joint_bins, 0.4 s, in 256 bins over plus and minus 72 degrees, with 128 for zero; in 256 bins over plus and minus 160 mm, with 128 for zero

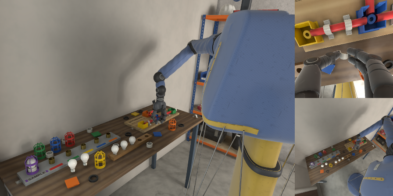R joints 80 74 -119 123 -57 -23 -95, 456 -469 64, 0 0 -100, -68 -74 0, 21, tips 0 -23 176, 15 18 176, -15 24 179. Torso joints 910. Base. Camera 239 964 744, 21 -92 -32, -97 -23 5

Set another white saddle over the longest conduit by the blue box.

134 139 131 124 122 137 164 10 128 128 128 128 128 128 128 128 128 128 128 128 128
